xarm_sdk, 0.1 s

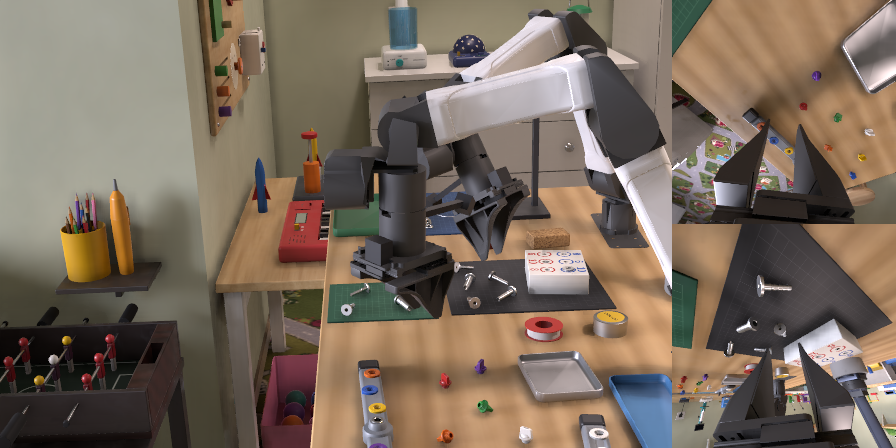R 320 -57 54, -39 34 -86, -65 -76 0, 36. L 425 270 104, 3 -2 -100, -70 72 -4, 36. Camera 428 1352 580, 9 -94 -32, -100 -8 -5
right.set_servo_cartesian([319.7, -57.4, 54.5, -179.7, 30.8, -40.6])
right.set_gripper_position(408)
left.set_servo_cartesian([424.6, 270.0, 103.6, -177.9, 0.5, -135.8])
left.set_gripper_position(404)

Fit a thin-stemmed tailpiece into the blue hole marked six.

right.set_servo_cartesian([318.4, -56.8, 53.8, -179.5, 31.3, -39.5])
left.set_servo_cartesian([424.5, 270.0, 103.6, -178.0, 0.4, -135.8])
left.set_gripper_position(399)
